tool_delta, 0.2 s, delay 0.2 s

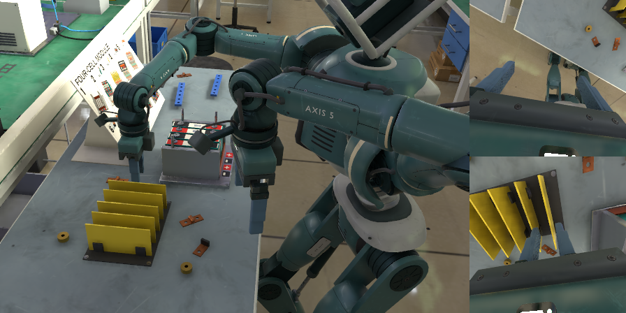R -212 705 941, 0 100 -1, 9 1 100, 28. L 42 494 592, 0 100 0, -18 0 98, 110. Base. Camera 824, 2 57 82, 100 -4 0

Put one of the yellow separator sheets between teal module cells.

R501500501500500500500 L500500500 B500500500
